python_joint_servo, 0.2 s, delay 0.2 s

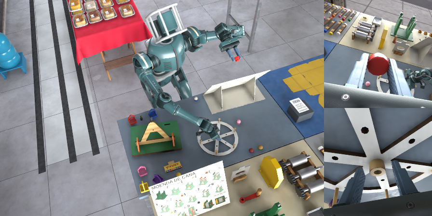R joints 82 8 -107 37 -57 55 124, 642 -38 29, 12 45 -89, -96 26 0, 46. L joints 99 55 -52 122 -115 88 51, 486 205 479, 89 -16 -42, -18 -98 0, 32. Torso joints 335. Base. Camera 1308 -770 1631, -54 28 -79, 56 82 -9
right.servo_j([1.426, 0.140, -1.860, 0.654, -0.997, 0.961, 2.162])
right.gripper.move(0.046)
left.servo_j([1.724, 0.959, -0.907, 2.125, -2.006, 1.530, 0.887])
left.gripper.move(0.032)
torso.move(0.335)
base.move(0.000, 0.000, 0.000)

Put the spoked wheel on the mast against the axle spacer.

right.servo_j([1.421, 0.134, -1.859, 0.644, -0.998, 0.959, 2.158])
right.gripper.move(0.006)
left.gripper.move(0.000)
